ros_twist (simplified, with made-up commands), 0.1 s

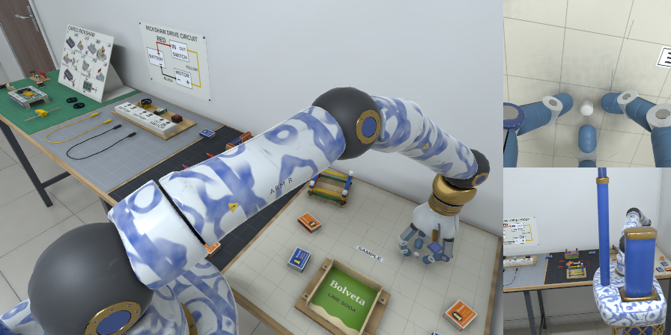R 620 -257 21, 0 1 -100, 34 94 1, 30, tips 0 -23 147, 20 12 147, -19 12 147. Base. Camera 25 -224 614, 62 50 -61, 63 -78 0

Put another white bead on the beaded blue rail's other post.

twist: {linear: {x: -0.004, y: 0.000, z: -0.033}, angular: {x: 0.00, y: 0.00, z: 0.00}}
gripper: {position: 0.031}
thumb: {thumb_x: 0.000, thumb_y: 0.000, thumb_z: 0.000}
index: {index_x: 0.000, index_y: 0.000, index_z: 0.000}
middle: {middle_x: 0.000, middle_y: 0.000, middle_z: 0.000}
cmd_vel: {linear: {x: 0.000, y: 0.000}, angular: {z: 0.00}}
